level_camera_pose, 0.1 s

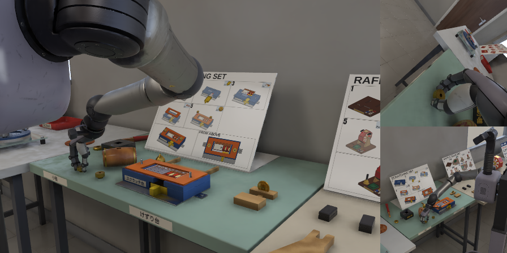R -317 301 904, 0 100 0, -76 0 65, 17, tips 13 24 105, 20 53 105, 5 55 105, -8 34 50. Base. Camera 315, 0 20 98, 100 2 0
R421575476500600500424500565017t500500500i500500500m500500500r500500500 B500500500

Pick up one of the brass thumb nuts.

R421573476500600500424500565002t501510498i499496499m500495498r500501498
